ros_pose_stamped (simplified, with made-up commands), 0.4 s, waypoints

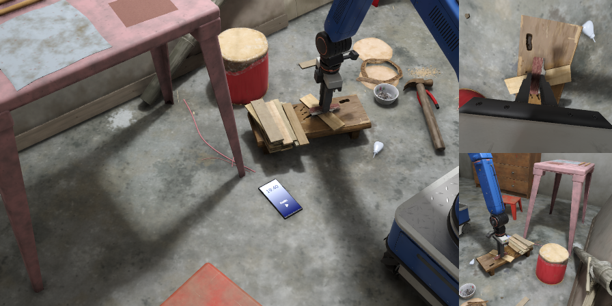R 167 -782 105, 0 1 -100, 38 92 1, 22. Camera 1266 248 1556, -37 -54 -75, -82 58 -1
pose: {position: {x: 0.1667, y: -0.7823, z: 0.1047}, orientation: {x: 0.196, y: 0.981, z: 0.003, w: 0.000}}
gripper: {position: 0.0216}

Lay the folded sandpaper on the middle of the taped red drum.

pose: {position: {x: 0.1767, y: -0.8143, z: 0.1753}, orientation: {x: 0.236, y: 0.972, z: -0.001, w: 0.004}}
gripper: {position: 0.0195}
